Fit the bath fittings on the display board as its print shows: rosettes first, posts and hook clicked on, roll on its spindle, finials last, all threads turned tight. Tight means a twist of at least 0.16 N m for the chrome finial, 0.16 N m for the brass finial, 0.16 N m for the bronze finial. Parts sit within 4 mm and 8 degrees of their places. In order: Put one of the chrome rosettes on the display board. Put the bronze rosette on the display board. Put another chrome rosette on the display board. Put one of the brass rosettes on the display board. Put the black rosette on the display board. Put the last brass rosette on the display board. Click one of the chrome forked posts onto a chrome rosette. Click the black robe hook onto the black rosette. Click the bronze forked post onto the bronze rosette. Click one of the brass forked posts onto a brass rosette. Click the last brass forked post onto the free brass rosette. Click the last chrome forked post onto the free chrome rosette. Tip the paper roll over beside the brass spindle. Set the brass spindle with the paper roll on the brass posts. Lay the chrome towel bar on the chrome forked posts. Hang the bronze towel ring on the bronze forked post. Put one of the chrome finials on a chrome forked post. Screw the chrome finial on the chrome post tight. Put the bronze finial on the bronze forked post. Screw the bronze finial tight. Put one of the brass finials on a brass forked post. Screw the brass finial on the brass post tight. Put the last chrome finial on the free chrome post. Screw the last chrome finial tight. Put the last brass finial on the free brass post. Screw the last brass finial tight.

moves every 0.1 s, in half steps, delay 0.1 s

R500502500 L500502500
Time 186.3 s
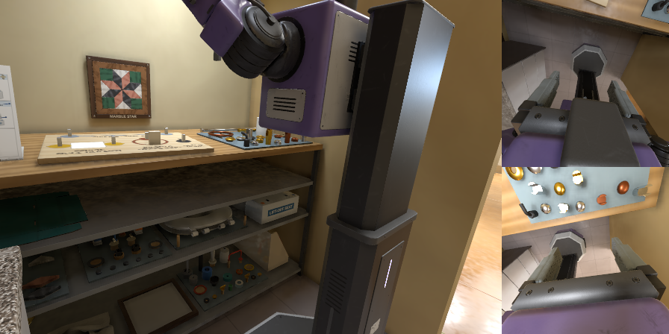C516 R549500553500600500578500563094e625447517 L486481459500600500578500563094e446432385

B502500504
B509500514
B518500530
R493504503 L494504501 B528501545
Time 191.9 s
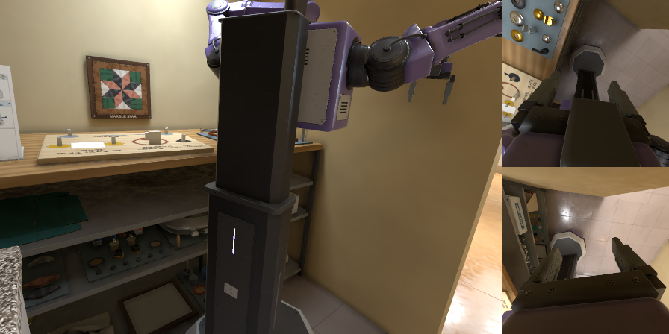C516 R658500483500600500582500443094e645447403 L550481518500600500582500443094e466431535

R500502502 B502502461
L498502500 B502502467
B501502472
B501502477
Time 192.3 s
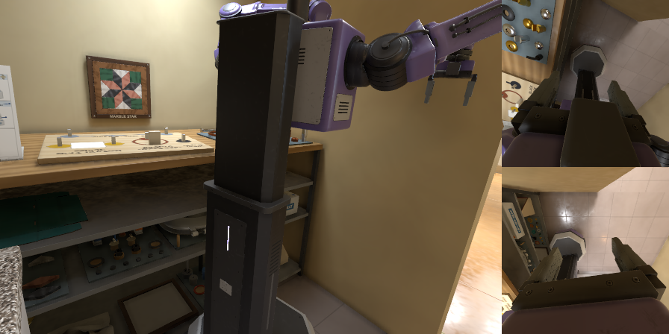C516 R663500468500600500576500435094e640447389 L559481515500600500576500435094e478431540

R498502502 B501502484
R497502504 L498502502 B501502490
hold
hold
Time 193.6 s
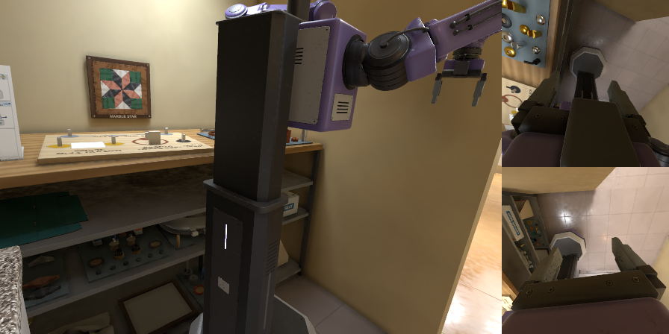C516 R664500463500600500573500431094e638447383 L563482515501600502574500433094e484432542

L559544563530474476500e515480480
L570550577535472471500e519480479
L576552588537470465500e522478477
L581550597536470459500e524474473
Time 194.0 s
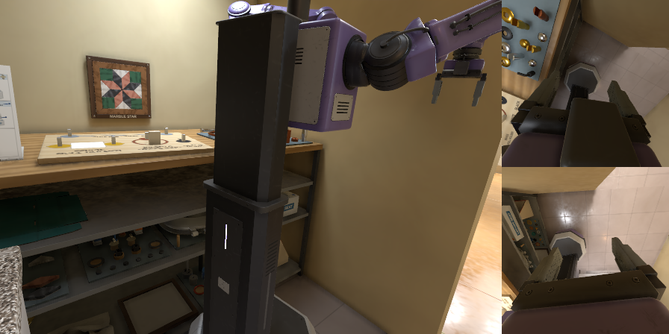C516 R664500463500600500573500431094e638447383 L574490525512597520584500445094e488428539

L584548601535474453500e525472469
L582546601534478448500e526470463
L577542598530484446500e526470459
L568540591524492445500e526470457
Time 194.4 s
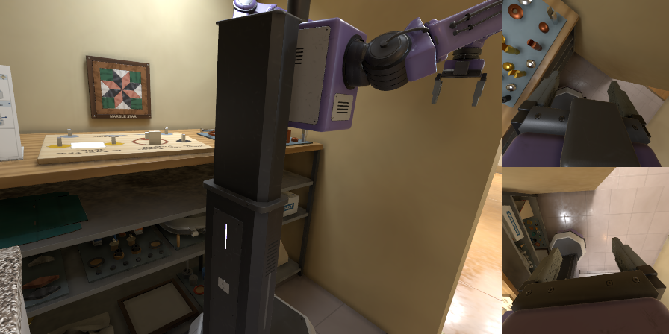C516 R664500463500600500573500431094e638447383 L587497541530586541590489457094e492424534

L555538581516500448500e525468453
L539542566505508454500e525468451
L520544554495514463500e526470447
L498550542486518474500e524472447
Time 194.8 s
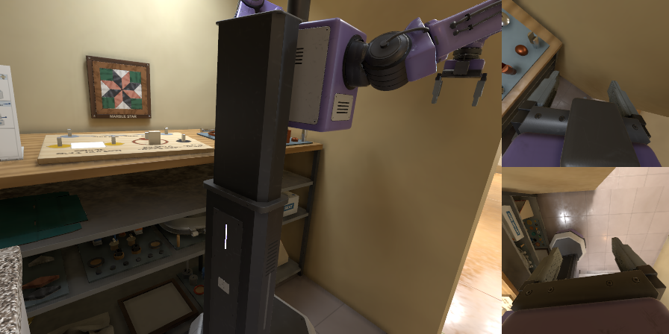C516 R664500463500600500573500431094e638447383 L596503554552571547584468456094e497419527

L471554532478518487500e522474445
L444560524471518502500e522476445
L415562518465512515500e521478442
L387562516462506527500e521480442
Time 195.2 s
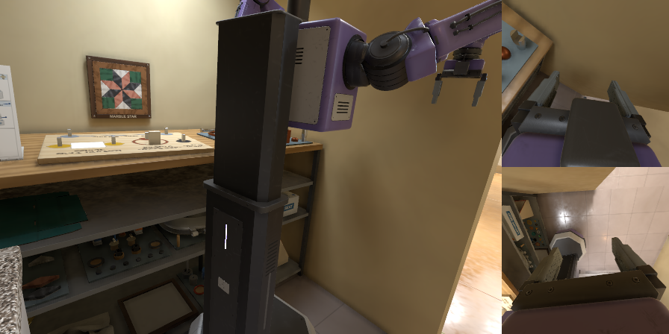C516 R664500463500600500573500431094e638447383 L592512559561571534576457452094e500416519

L362558514458498536500e521482440
L345548512459490545500e521484442
L333536510463482549500e520486444
L327522509466478552500e520488448
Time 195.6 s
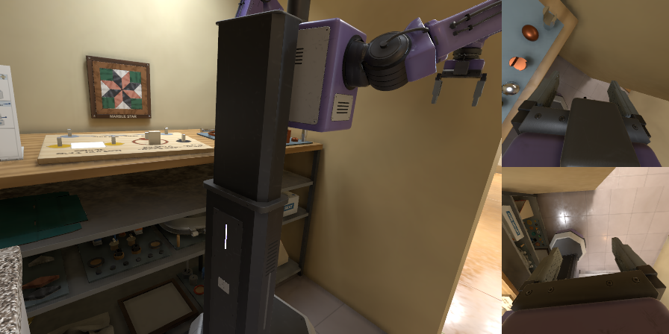C516 R664500463500600500573500431094e638447383 L574519561550585518582460460094e502414513

L329510505470474552500e519490452
L340500503474472551500e516494458
L356492501479472545500e515496464
L379488499484474540500e513498469
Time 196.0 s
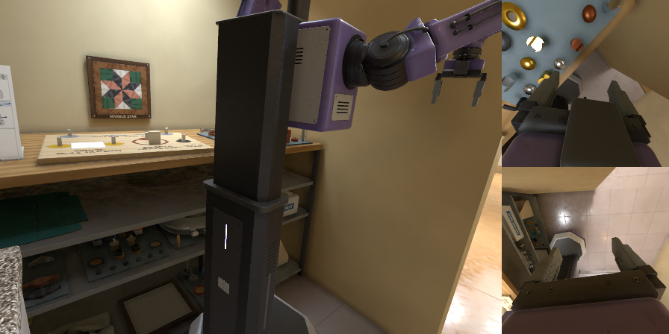C516 R664500463500600500573500431094e638447383 L547522562523597507595479476094e504412505

L401486498489478533500e510498475
L428488498492484525500
L456492498496490516500
hold
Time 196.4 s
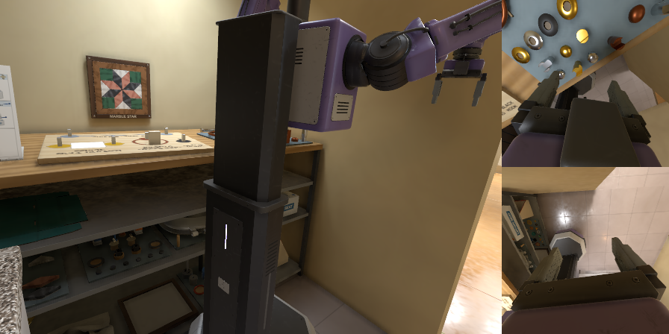C516 R664500463500600500573500431094e638447383 L528519562502600501600498491094e505411501

hold
hold
hold
hold
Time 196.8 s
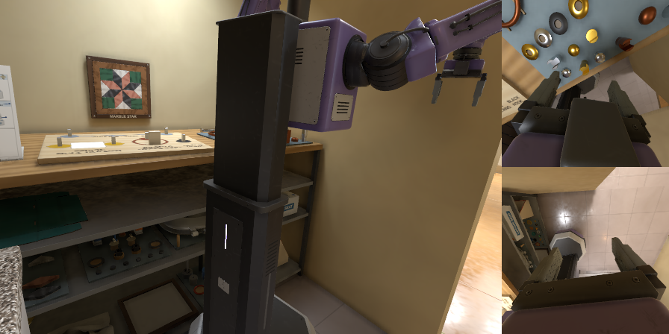C516 R664500463500600500573500431094e638447383 L527519562500600500600500492094e506411500

hold
L500504500
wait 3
R480522515 L508510525500500500469
R457544530 L519520553
R433570547 L532530587500502500500
R417588559e512498542 L538538611
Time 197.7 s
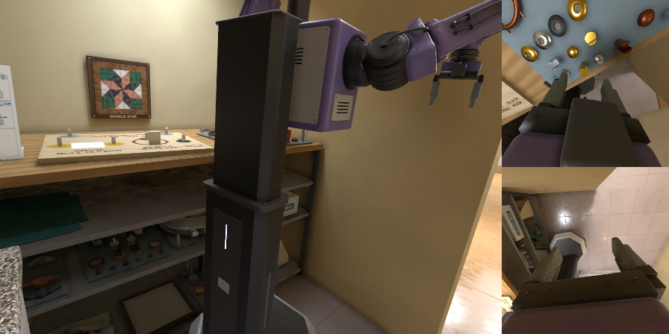C516 R662502464500600500573500431094e638447384 L528520565500600500600500492063e507412503

R410600564e515500553 L543542623500504500500
R408606561e515502563 L542544627500504500500
R411612556e514504571 L542544627
R414616552e515512577 L544542628502504498500
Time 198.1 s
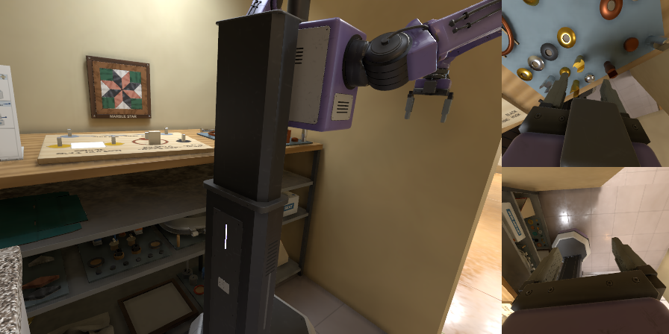C516 R649516474500600499573499431094e640446392 L534526583500600499600500490063e513420520

R420624547 L544542628502504498500
R425630544 L544544628502506498500
R434636537 L544546628
R441640530e511540589 L545548624
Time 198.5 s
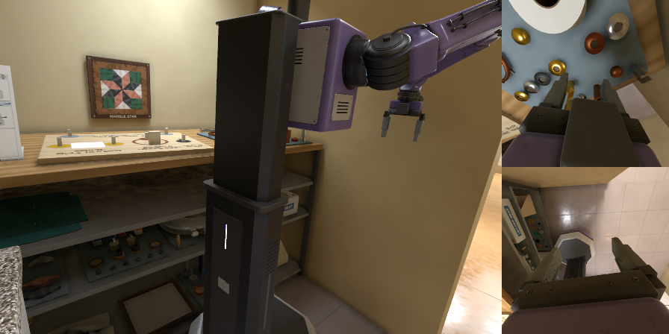C516 R636535481500600499573499431094e642448405 L541532603500600499599500488063e517433536

R448644523e512552583 L540548611502504500500
R457648516e511564578 L533548594
R467650507e508570572 L523542564
R476652499e504574567 L513534538
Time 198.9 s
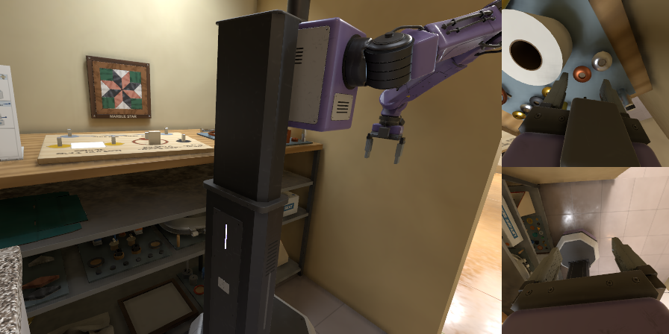C516 R627557486500600499573500432094e644455419 L547539621499600499599500486063e519454549

R481652489e504580557 L508524515
R483652481e500586553 L503522507500500498500
R484654473e500592540
R483652467e497592534
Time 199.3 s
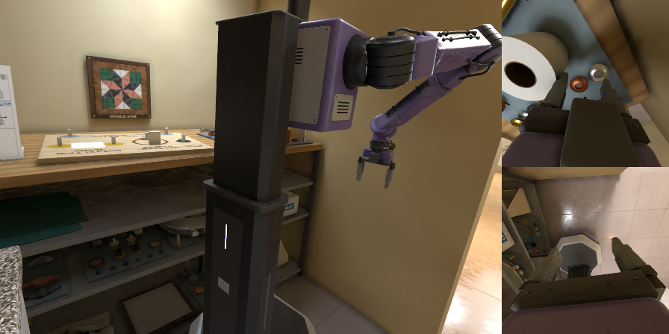C516 R623584484500600500573500431094e644471431 L549543625499600500599501486063e519463552

R480648459e494592529 L500506502e498500502
R477644450e491594523 Le498498498
R474640442e488592516
R471636435e487594504
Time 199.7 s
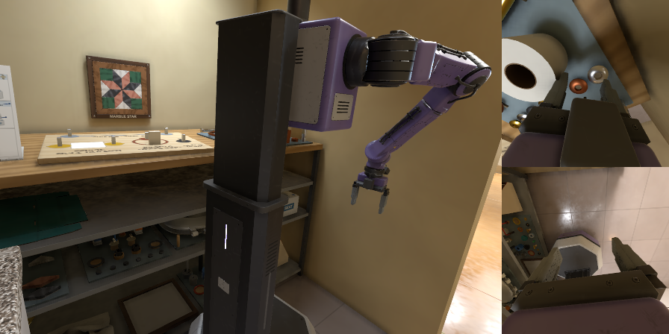C516 R619607478500600500573500431094e643486435 L549544626499600500599501486063e519463552

R468632429e484598498
R465630422e482600487
R463626418e479602479
R460622413e476600468
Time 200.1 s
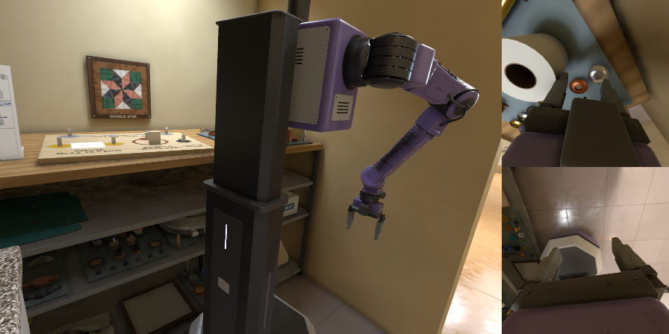C516 R615625468500600500573500431094e641498435 L549543626499600500599501486063e520463552

R459616409
R459614405
R460610403
R458610401
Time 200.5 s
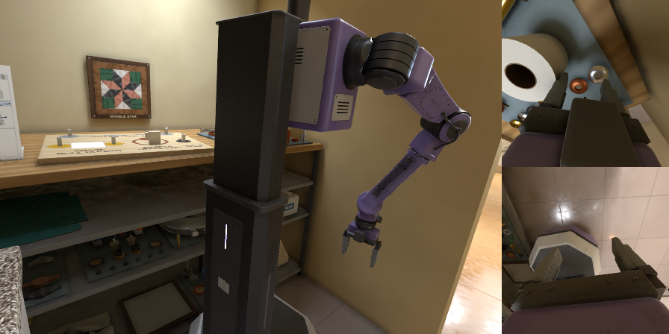C516 R609644454500600500573500431094e636514430 L549543626499600500599501486063e520463552

R458608401
R458606403
R462594414
R468576429
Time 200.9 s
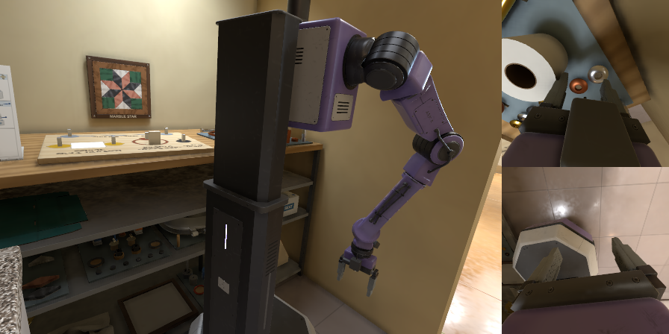C516 R601663437500600500573500431094e626532420 L549543626499600500599501486063e520463552

R480550455
hold
hold
hold
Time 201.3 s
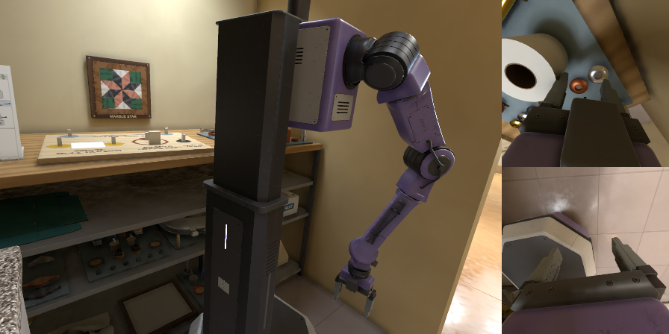C516 R598671430500600500573500431094e622537417 L549543626499600500599501486063e520463552

hold
R500502500
hold
hold
R500504502
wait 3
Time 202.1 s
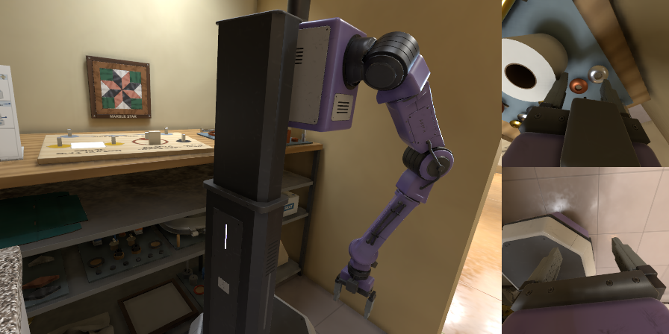C516 R598671429500600500573500431094e621537417 L549543626499600500599501486063e520463552

L519520493
R500502500 L539534485
L549554481499502496500
L547568485
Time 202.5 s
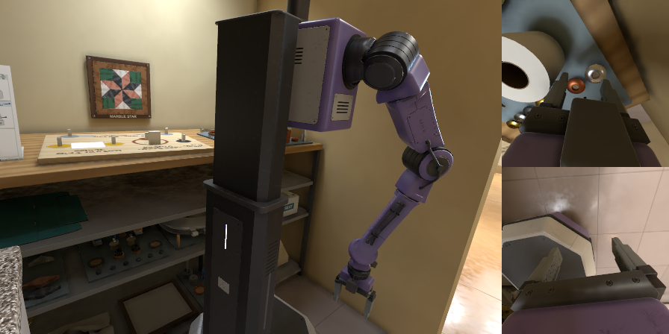C516 R598671429500600500573500431094e621537417 L553547624499600500599501486063e522466551

L530568490
L515564494
L505548497
hold
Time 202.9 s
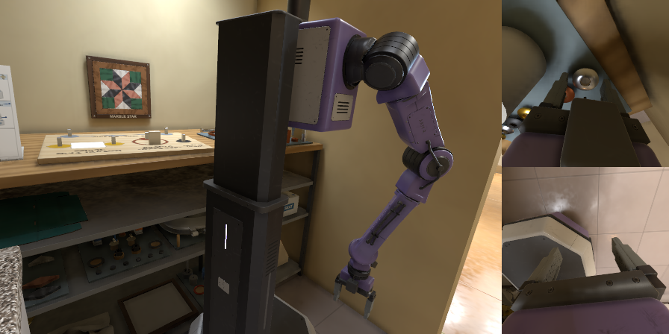C516 R598671429500600500573500431094e621537417 L557557623501600500599499485063e523473552

hold
L500504500500500500460
L500502500500500500460
L500502500500500500460
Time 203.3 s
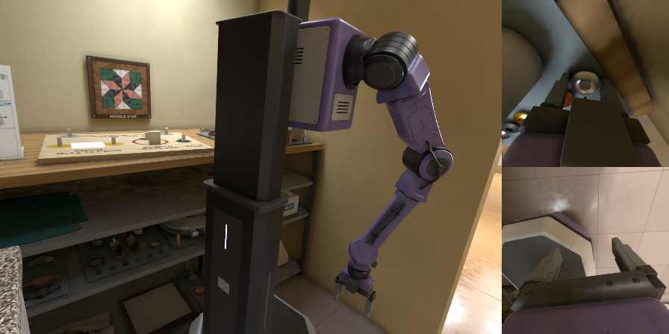C516 R598671429500600500573500431094e621537417 L557559623501600500599499485051e523474552

L500502500500500500490
L500498500500500500490
L500478500500500500490
L500454500
L500438500
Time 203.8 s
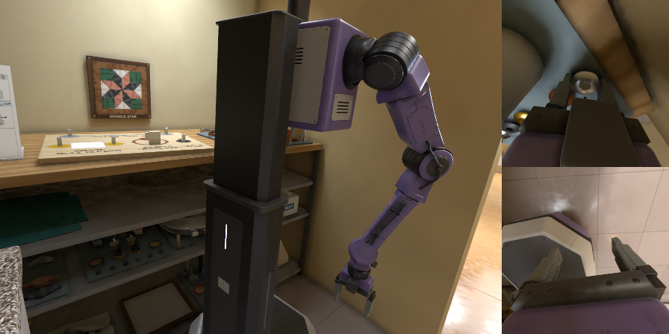C516 R598671429500600500573500431094e621537417 L557558623501600499599499485051e523473552

L500436500
L500456500
L500476500
hold
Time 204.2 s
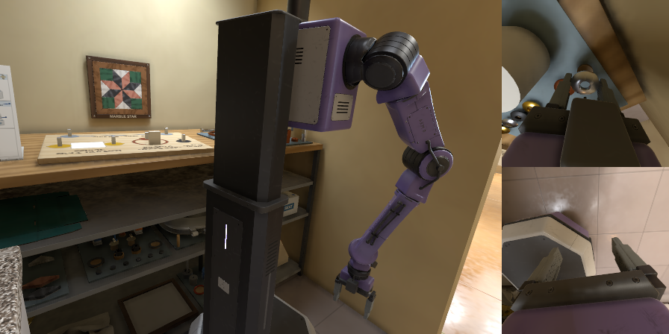C516 R598671429500600500573500431094e621537417 L557548623501600500599499485051e523466551

hold
hold
L477500480500496500500
L451500459500490500500
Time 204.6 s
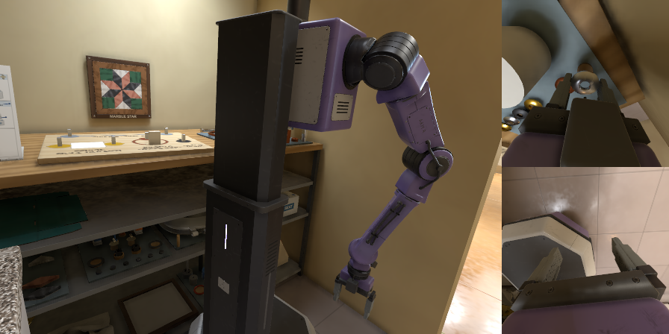C516 R598671429500600500573500431094e621537417 L557547623501600499599499485051e523466551

L419498434500486500500
L399496417500482500500
L388496407500482502500
L385498404498480502500
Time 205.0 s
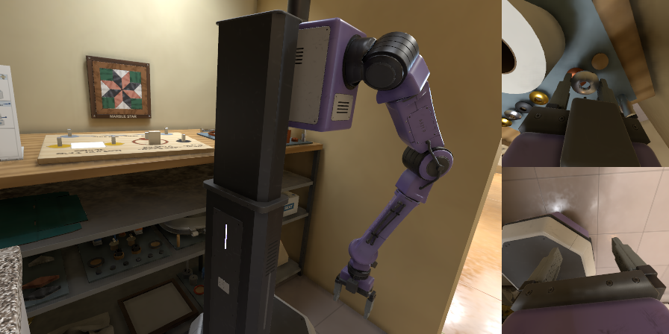C516 R598671429500600500573500431094e621537417 L545547613501600500600499492051e519446545

L383498404498480502500e465410452
L382498406498480502500e460422454
L380498408498478502500
L380498410498478502500
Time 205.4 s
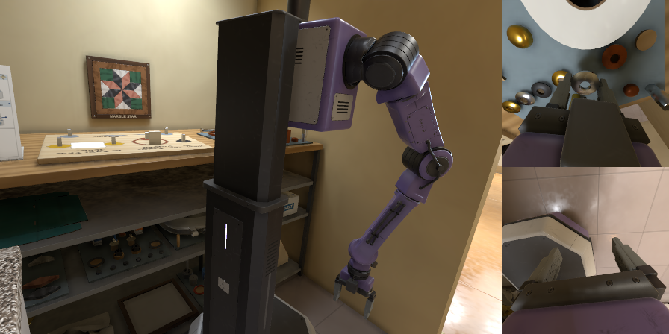C516 R598671429500600500573500431094e621537417 L527546598501600500600499503051e512433538

L378498411498478502500
L377498415498480500500
L375498417498480500500
L372498421500480500500
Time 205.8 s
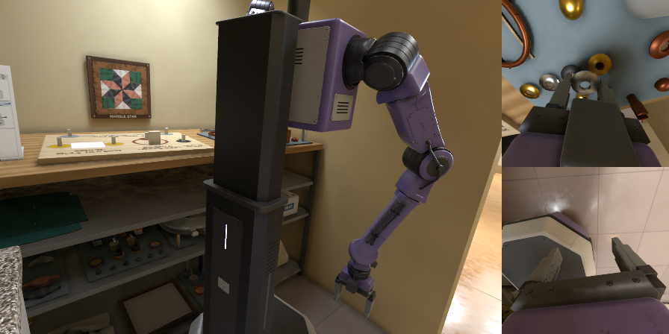C516 R598671429500600500573500431094e621537417 L510545586501600500599499514051e505426533

L372498425500478502500
L369498428500478502500
L366498434498478502500
L366498438498478502500
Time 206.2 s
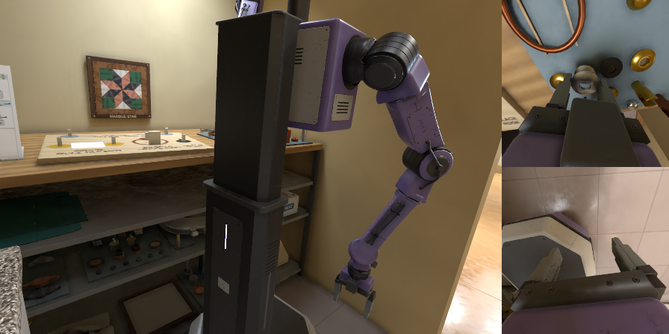C516 R598671429500600500573500431094e621537417 L487545573501600500596499526051e492419527

L362498446498478502500
L360498449498478502500e451494487
L356498459500478502500e466502499
L353498466500480502500e478510513
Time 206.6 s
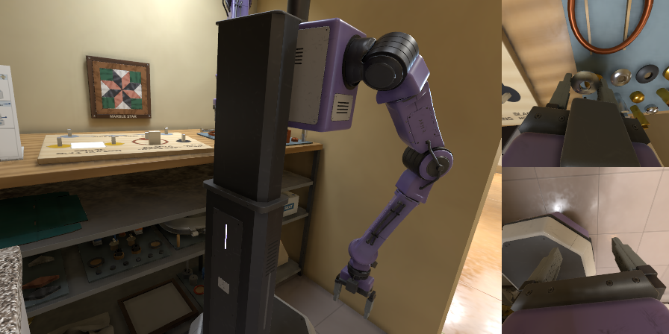C516 R598671429500600500573500431094e621537417 L468544565501600500593499536051e483418525

L352496478500480502500e482518528
L348496486500480502500e482528542
L347496494500480502500e482536552
L347496496500480502500e476546557
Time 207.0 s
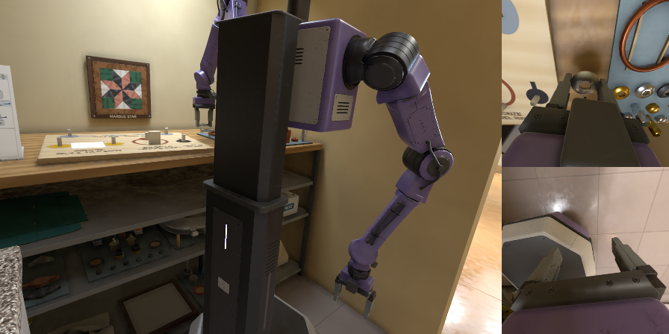C516 R598671429500600500573500431094e621537417 L443543560501600499588499548051e478421530

L349498498500480502500e467552558
L351500498500480502500e454556552
L361504498500480502500e442554540
L377510498500482502500e437550527
